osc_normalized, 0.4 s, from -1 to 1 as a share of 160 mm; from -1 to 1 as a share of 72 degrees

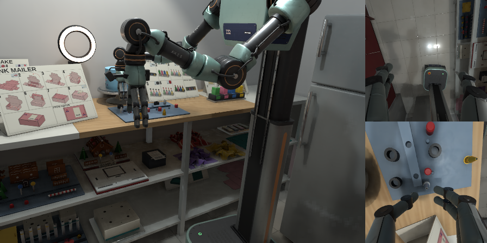R 496 -504 96, -2 3 -100, -4 100 3, 30, tips 0 -24 145, 12 23 147, -12 23 146. L 590 196 220, 0 0 -100, 0 -100 0, 126, tips 0 75 145, 12 -74 147, -12 -74 147. Base. Camera 769 951 466, -38 -87 -32, -92 39 6

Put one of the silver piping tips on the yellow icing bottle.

[0.026, 0.017, -0.145, 0.012, -0.009, 0.372, 0.53, 0.000, 0.000, 0.000, 0.000, 0.000, 0.000, 0.000, 0.000, 0.000, 0.000, 0.000, 0.000, 0.000, 0.000, 0.000, -1.00, 0.000, 0.000, 0.000, 0.000, 0.000, 0.000, 0.000, 0.000, 0.000, 0.000, 0.000, 0.000]
